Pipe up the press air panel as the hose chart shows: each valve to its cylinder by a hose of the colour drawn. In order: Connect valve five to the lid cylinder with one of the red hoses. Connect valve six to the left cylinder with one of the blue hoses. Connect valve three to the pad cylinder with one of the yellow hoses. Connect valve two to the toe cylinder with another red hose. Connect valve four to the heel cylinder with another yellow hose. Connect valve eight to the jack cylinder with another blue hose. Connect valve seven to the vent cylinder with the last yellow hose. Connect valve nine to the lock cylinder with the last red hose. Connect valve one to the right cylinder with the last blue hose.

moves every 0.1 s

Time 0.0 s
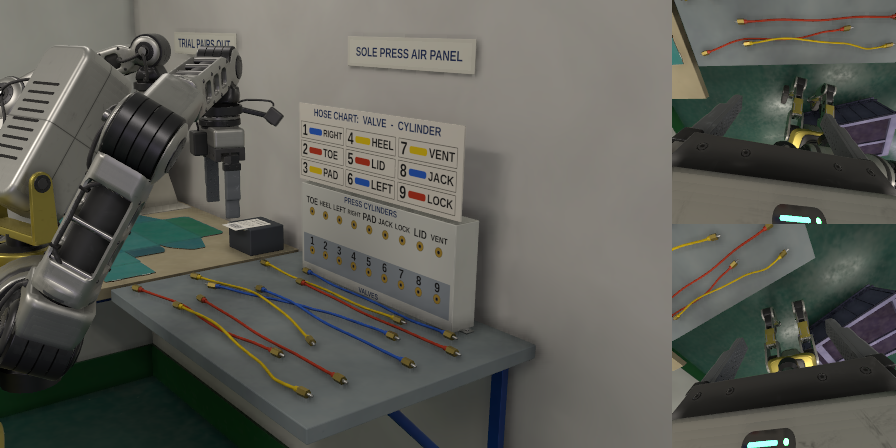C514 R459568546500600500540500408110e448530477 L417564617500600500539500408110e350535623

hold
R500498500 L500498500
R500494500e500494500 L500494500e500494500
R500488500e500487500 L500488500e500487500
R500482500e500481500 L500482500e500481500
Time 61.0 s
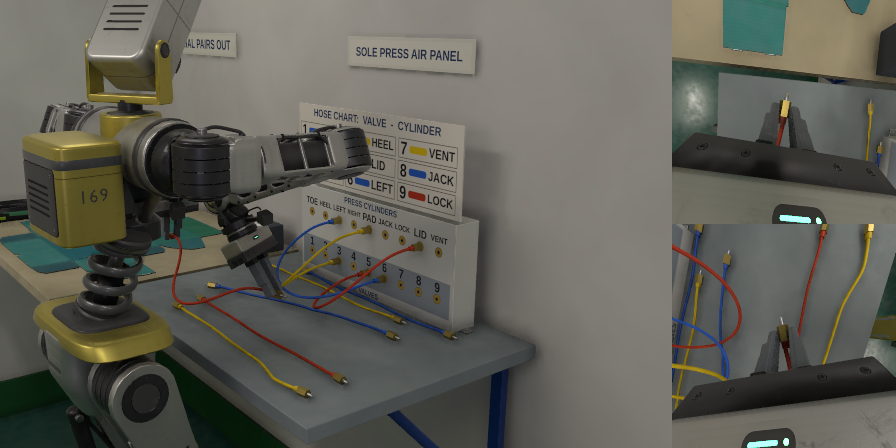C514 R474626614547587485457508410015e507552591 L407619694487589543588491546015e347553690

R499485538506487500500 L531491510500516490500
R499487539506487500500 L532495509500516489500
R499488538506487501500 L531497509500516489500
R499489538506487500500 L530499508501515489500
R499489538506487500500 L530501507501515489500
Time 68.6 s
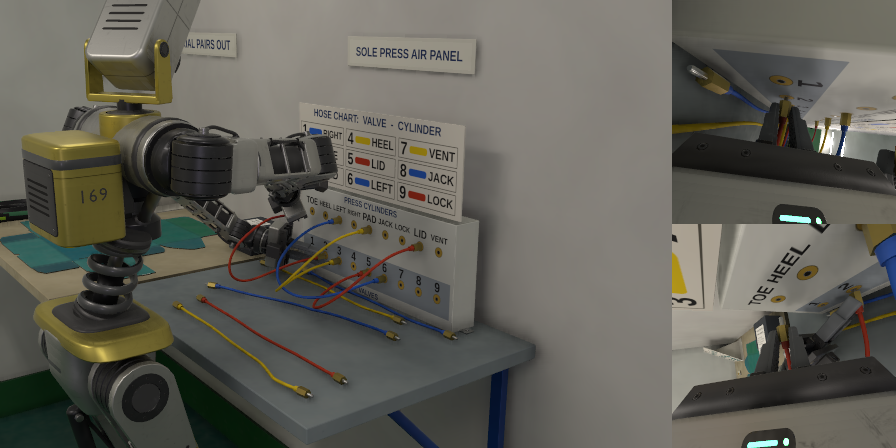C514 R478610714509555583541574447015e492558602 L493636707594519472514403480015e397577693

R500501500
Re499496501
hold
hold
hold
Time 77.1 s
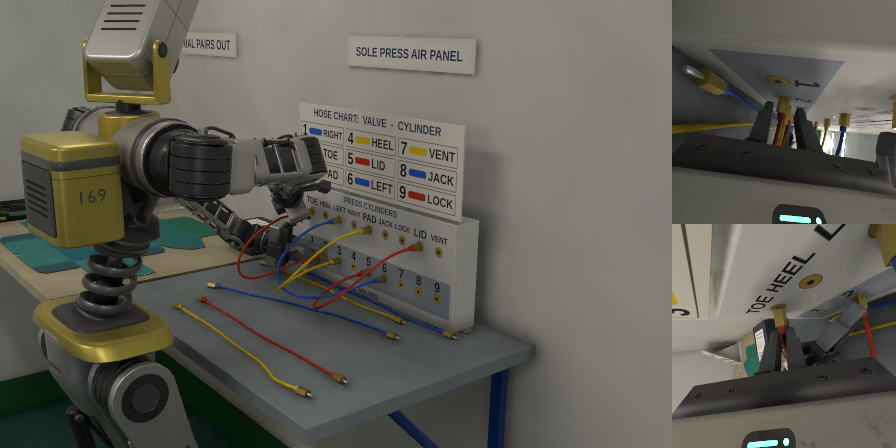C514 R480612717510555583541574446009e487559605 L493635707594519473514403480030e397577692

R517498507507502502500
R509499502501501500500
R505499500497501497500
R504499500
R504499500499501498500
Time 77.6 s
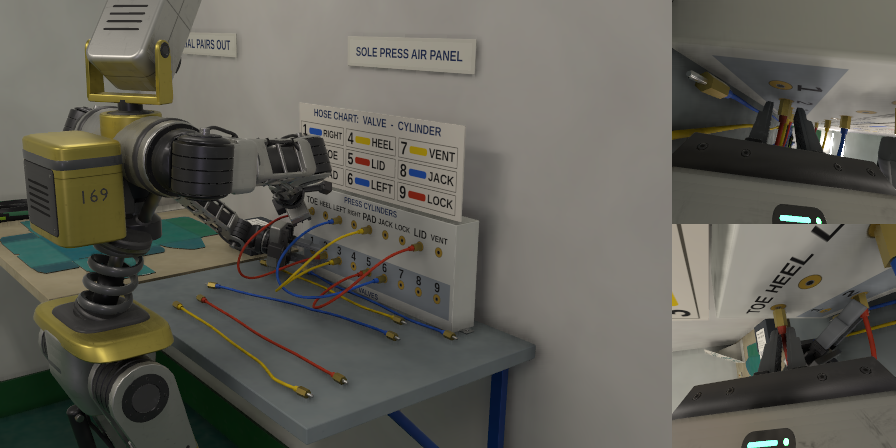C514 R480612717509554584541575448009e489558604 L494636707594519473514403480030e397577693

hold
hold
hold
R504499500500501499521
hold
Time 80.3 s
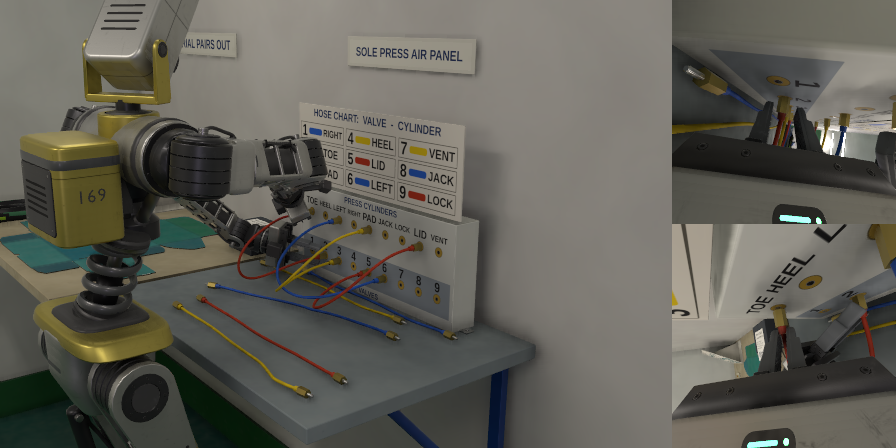C514 R480612717509553584540576448009e489560604 L493635707594519473514403480030e397577692

R523498508499503495500e493497505
hold
R522499509505504499500
R517499507507503502500
R508499502501501499500
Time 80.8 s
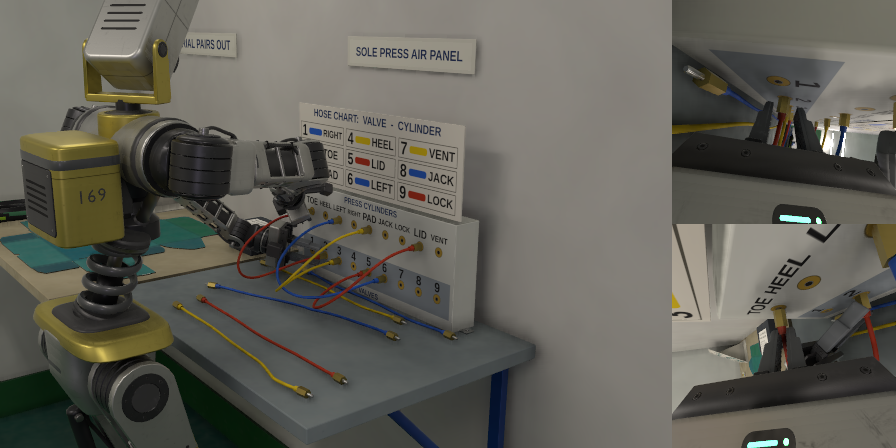C514 R480612717508552585539577450009e489561604 L493635707594519473514403480030e397577692

R504499500496500497500
R503500500
hold
hold
R503499500500501499521
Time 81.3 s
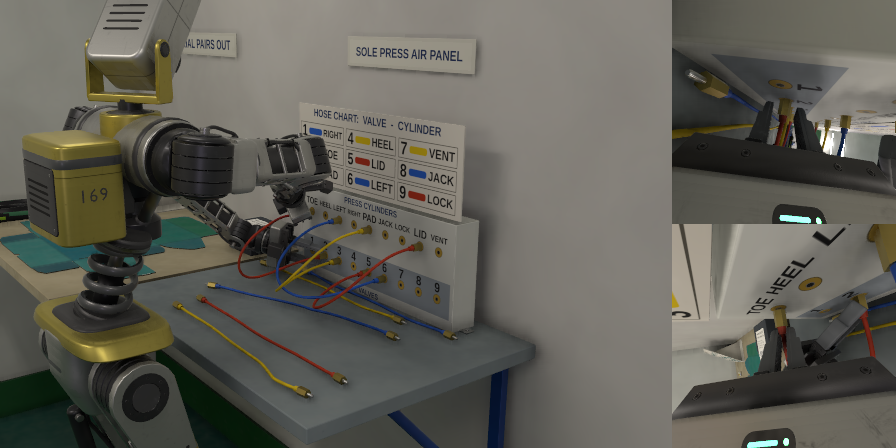C514 R480612717508554584541575447009e489558604 L494636707594519473514403480030e397577692

hold
hold
R500500500
hold
hold
R499501500501502499494
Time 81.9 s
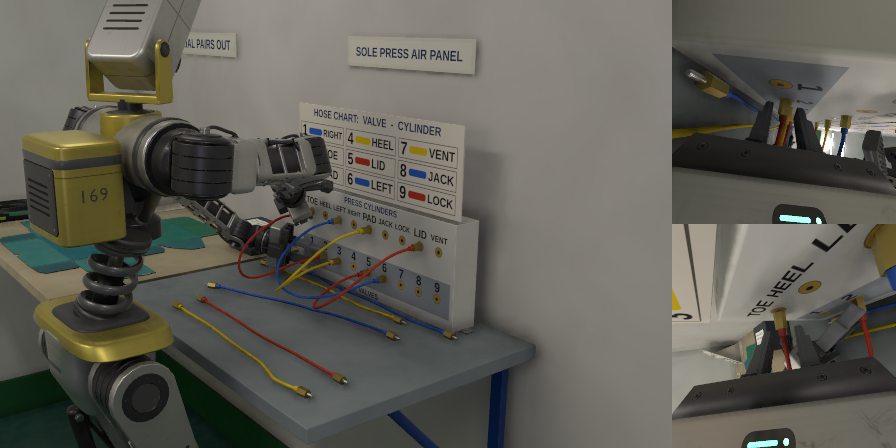C514 R481611717509554583541574447030e489558604 L494636707594519473514403480030e397577692

R498502500502504498500
R497501500502503498500
hold
hold
hold
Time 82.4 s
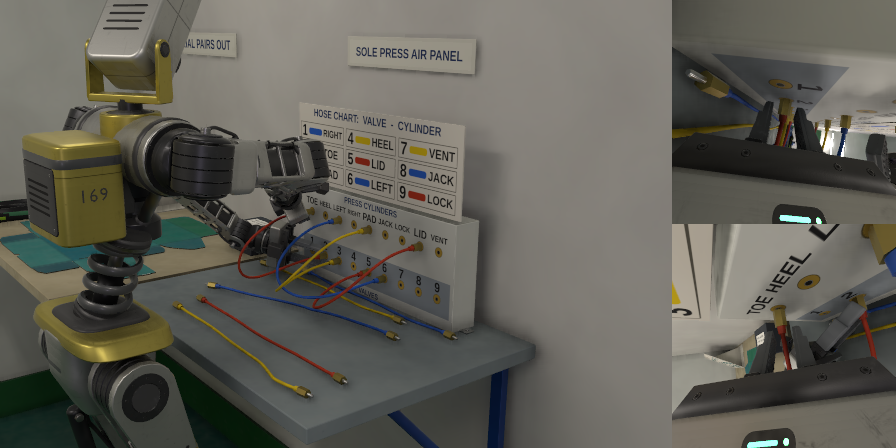C514 R480612717514552584541574447024e489560604 L494636707594519473514403480030e397577692

R500500500500500500476
hold
hold
hold
R502500501499499500500
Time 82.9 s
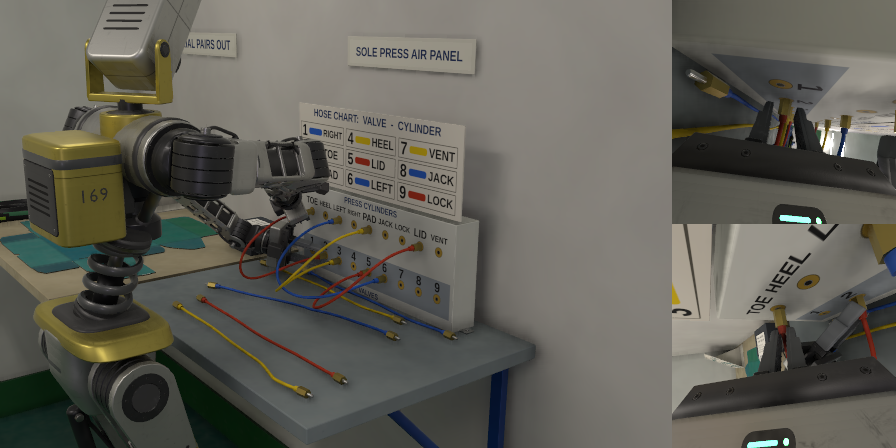C514 R480612717514552584541574447009e489560604 L494636707594519473514403480030e397577692

R506500502498497501500
R510499504
R515498507498500498500
R518498508501502498500
R521497509507503501500e503511497
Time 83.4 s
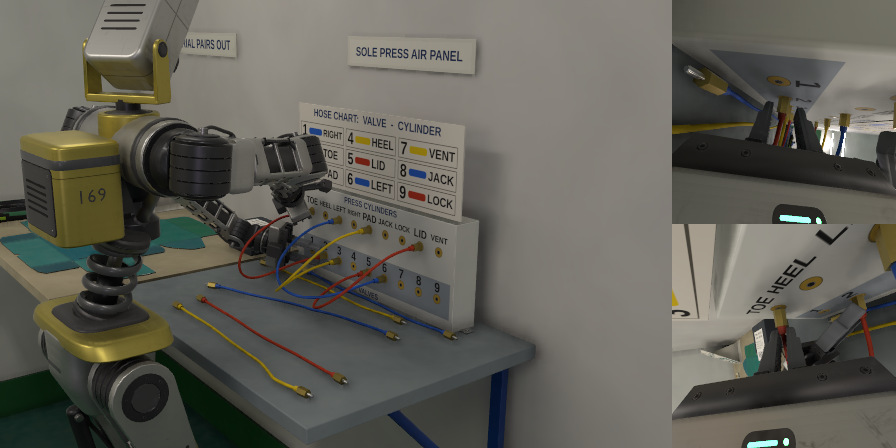C514 R480612717509554583541574447009e488558605 L493635707594519473514403480030e397577692

R523498509
R523500508498504495500
R523500509497504494500
R521499510504504499500
R516499507507502502500
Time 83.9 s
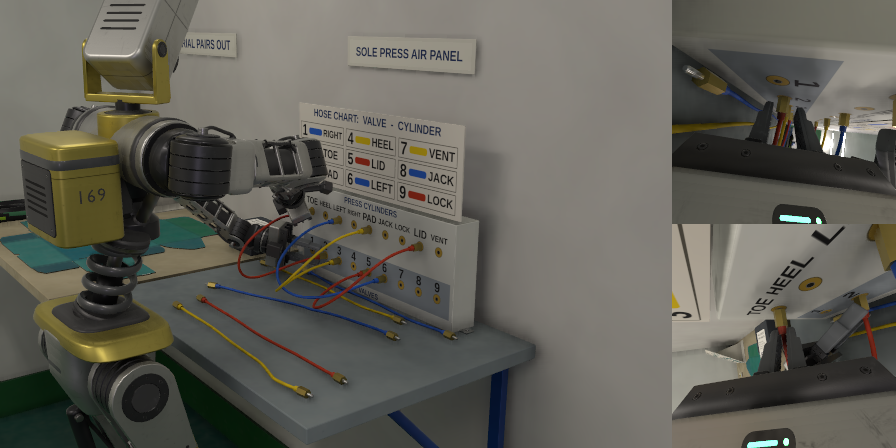C514 R480612717508552585539576449009e488560604 L493635707594519473514403480030e397577692

R507499502501501500500
R503500499496500497500
R502500499
hold
hold
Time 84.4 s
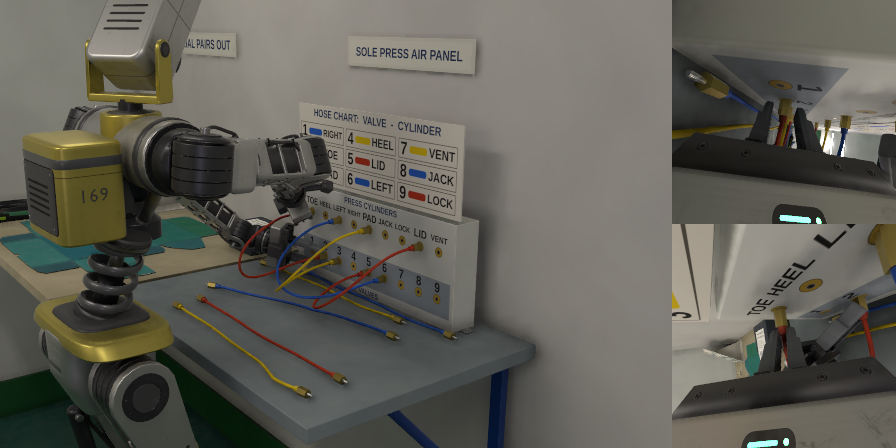C514 R480611717508554584541575447009e489559604 L494636707594519473514403480030e397577692

R502500500500501500521
hold
hold
hold
hold
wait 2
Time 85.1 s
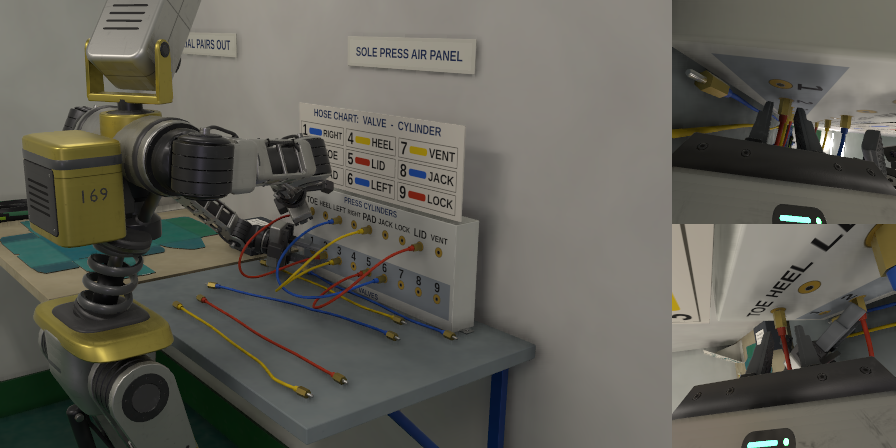C514 R481612717509554583541575447030e489559604 L494636707594519473514403480030e397577692

R499500500501502498494
R499501500502503498500
R498501500501502498500
hold
hold
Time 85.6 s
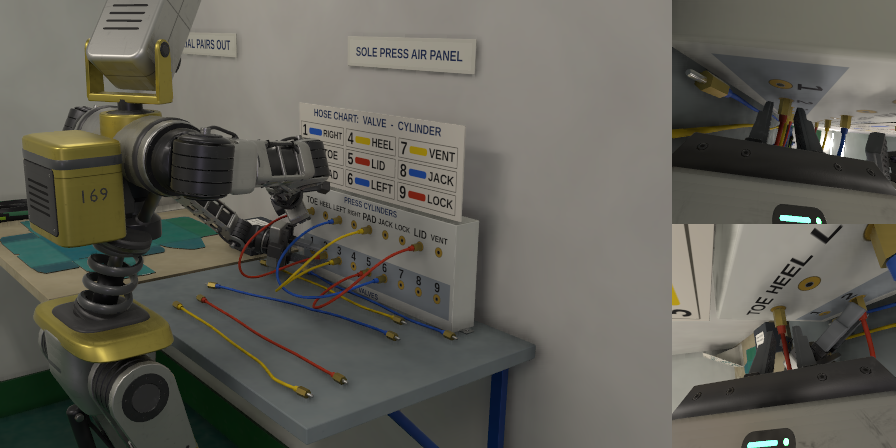C514 R480612717513553584541574447024e489560604 L494636707594519473514403480030e397577692

hold
R500500500501500500476
hold
hold
hold
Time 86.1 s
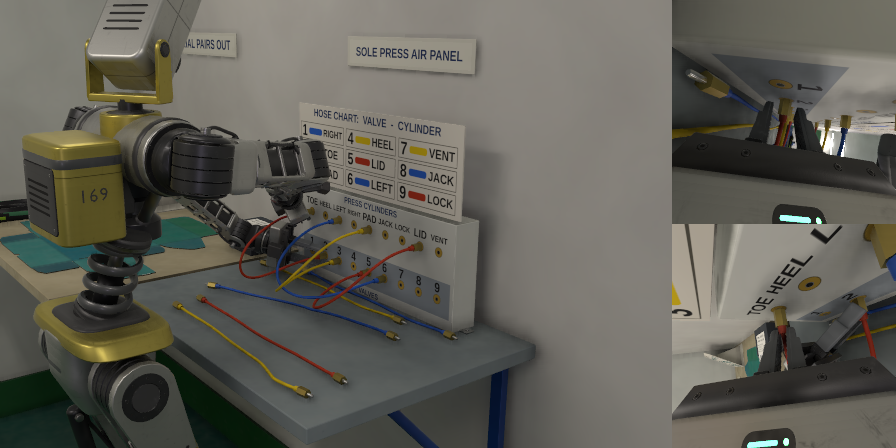C514 R480612717513552584541574448009e489560604 L494636707594519473514403480030e397577692

R502500500499500501500
R505500502498499502500
R509499504498499500500
R514499506498501497500
R518499507501502498500
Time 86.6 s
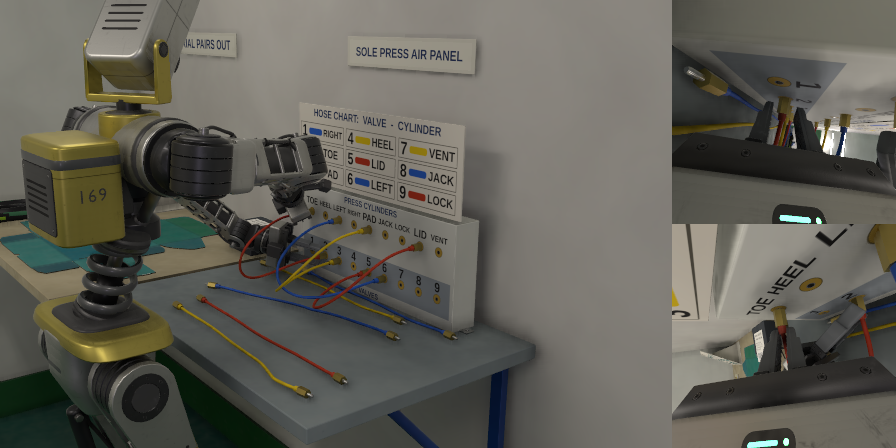C514 R480612717511555582542573446009e488559605 L493635707594519473514403480030e397577692

R521498508507503502500
R522499508
R522501509498504495500
R522500509497504493500
R521498509504504499500
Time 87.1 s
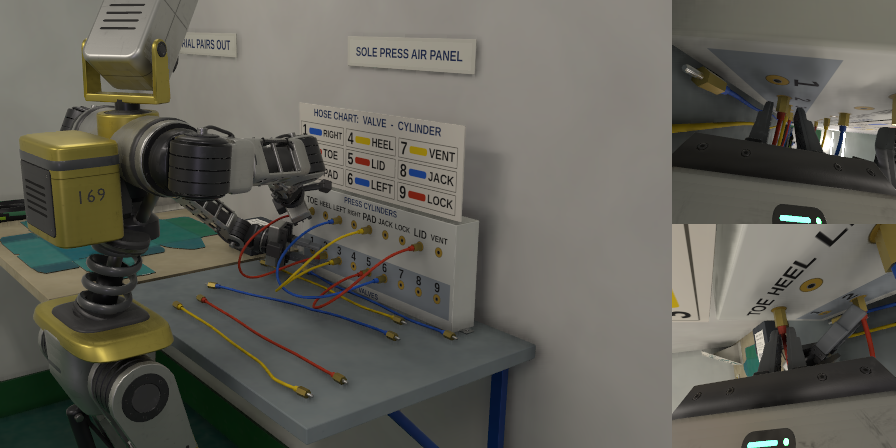C514 R480612717511554583541574447009e487559605 L493635707594519473513403480030e397577692

R516497507506502503500
R507499501501500500500
R502500499497500497500
R501500499
hold
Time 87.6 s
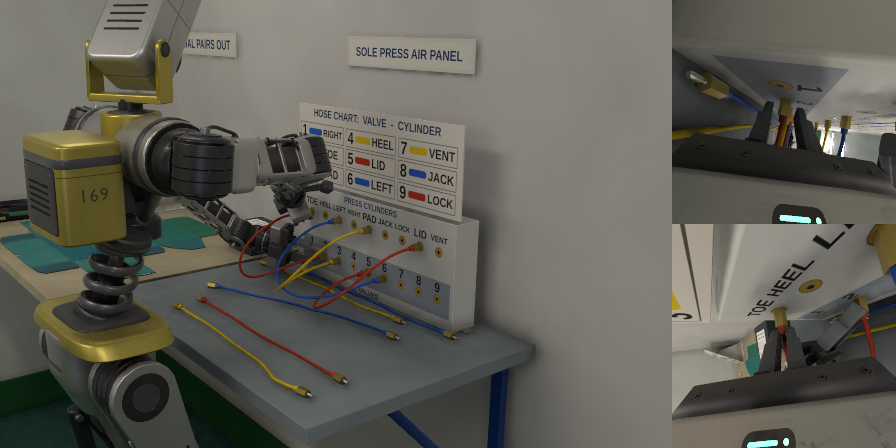C514 R481611717509554584541575448009e489558604 L494636707594519473514403480030e397577693

hold
R501500499499500499521
hold
hold
hold
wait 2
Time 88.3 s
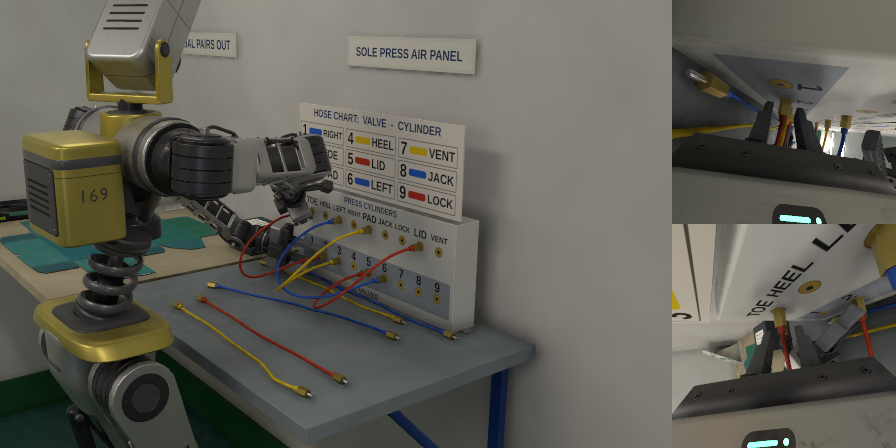C514 R481611717509554583541574447030e489558604 L494636707594519473514403480030e397577692

R500500500500500500470
hold
hold
hold
R502500501
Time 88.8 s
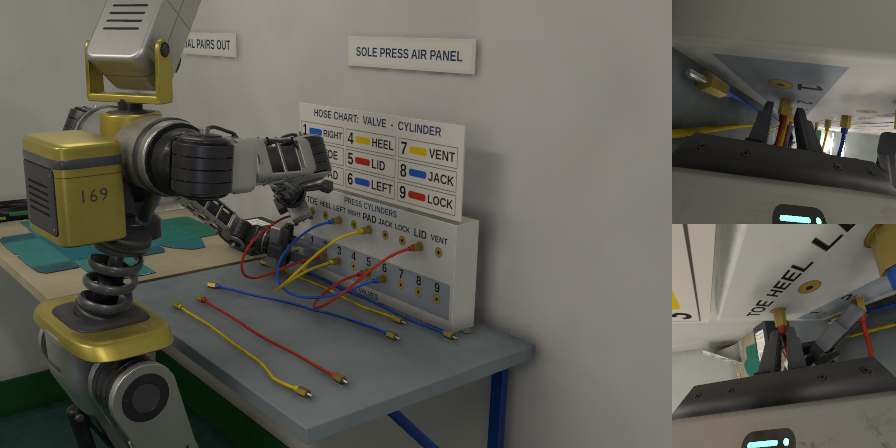C514 R481611717509554583541574447009e489558604 L494636707594519473514403480030e397577692

R504499502500499501500
R509499503499500500500
R514498505498501497500
R518498506501503498500
R520497507507503502500e506513495
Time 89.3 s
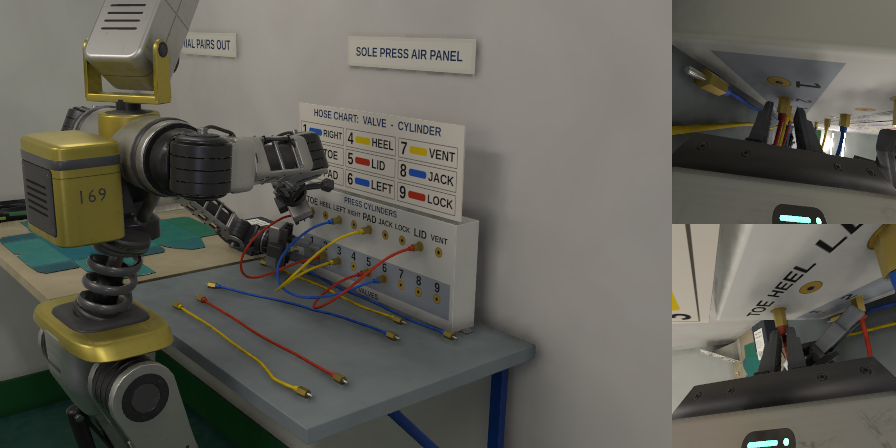C514 R481611717508555583541574447009e488557605 L493635707594519473514403480030e397577692

R522497507507503501500e505510497
R522498506499503495500e495499503
Re493498504
R522498507504505499500
R521498507509504503500
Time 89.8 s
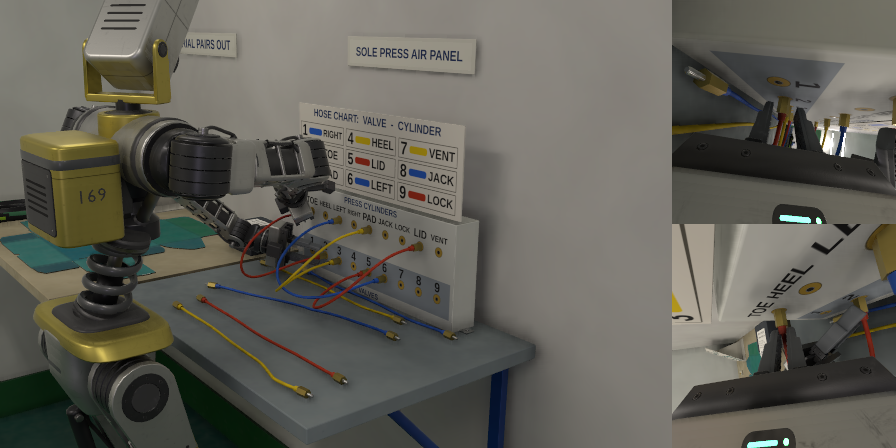C514 R481611717506552585540577450010e490559604 L493635707594519473514403480030e397577692

hold
hold
hold
R510499503498503497500
R501500499494501496500
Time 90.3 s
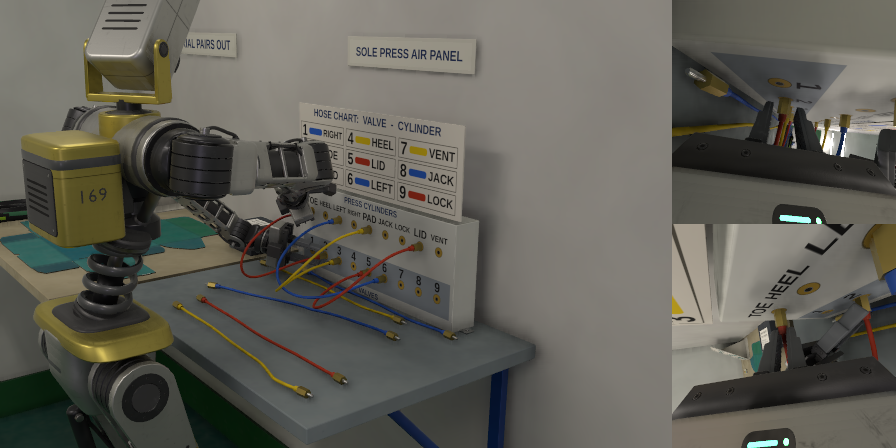C514 R481611717506553585539577450010e491560603 L494636707594519473514403480030e397577692

R499500498
R499500498498501498520
hold
R499500499
hold
